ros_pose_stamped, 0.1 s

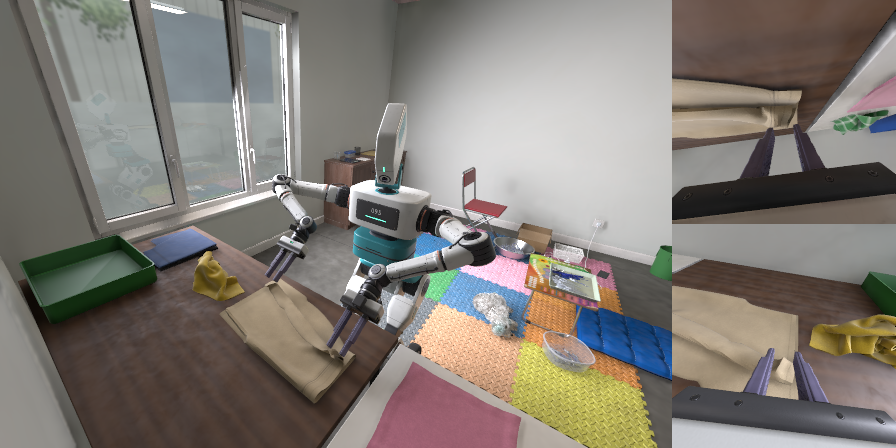R 537 -220 825, 81 0 -59, 1 -100 0, 35. L 643 186 821, 87 0 -50, -1 100 0, 35. Base. Camera 1122 527 1478, -73 -55 -41, -62 79 3
right_pose: {position: {x: 0.5366, y: -0.2197, z: 0.8254}, orientation: {x: 0.891, y: 0.003, z: 0.454, w: 0.000}}
right_gripper: {position: 0.0352}
left_pose: {position: {x: 0.6425, y: 0.1856, z: 0.8215}, orientation: {x: -0.003, y: 0.866, z: 0.001, w: 0.501}}
left_gripper: {position: 0.0353}
base: {forward: 0.0000, left: 0.0000, turn_left: 0.000}

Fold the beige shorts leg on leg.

right_pose: {position: {x: 0.5360, y: -0.2228, z: 0.8294}, orientation: {x: 0.891, y: 0.004, z: 0.454, w: 0.001}}
left_pose: {position: {x: 0.6413, y: 0.1875, z: 0.8255}, orientation: {x: -0.003, y: 0.866, z: 0.001, w: 0.501}}
base: {forward: -0.0001, left: 0.0000, turn_left: 0.000}
